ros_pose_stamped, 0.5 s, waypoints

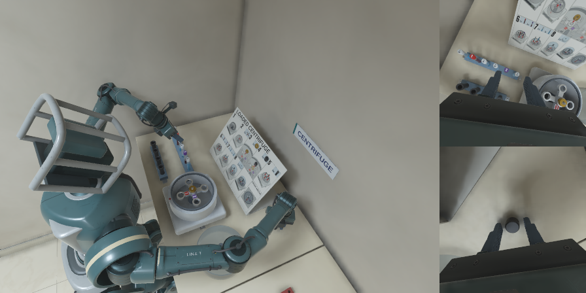R 615 -287 15, -1 1 -100, 77 -64 -1, 46. L 409 201 251, 49 0 -87, 0 -100 1, 48. Base. Camera 130 -538 1050, 38 55 -75, 84 -53 3
right_pose: {position: {x: 0.6149, y: -0.2871, z: 0.0148}, orientation: {x: -0.905, y: -0.425, z: 0.003, w: 0.005}}
right_gripper: {position: 0.0458}
left_pose: {position: {x: 0.4089, y: 0.2008, z: 0.2508}, orientation: {x: 0.967, y: 0.002, z: 0.254, w: 0.003}}
left_gripper: {position: 0.0481}
base: {forward: 0.0000, left: 0.0000, turn_left: 0.000}

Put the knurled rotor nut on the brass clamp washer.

right_pose: {position: {x: 0.6149, y: -0.2869, z: 0.0146}, orientation: {x: -0.905, y: -0.425, z: 0.003, w: 0.005}}
right_gripper: {position: 0.0058}
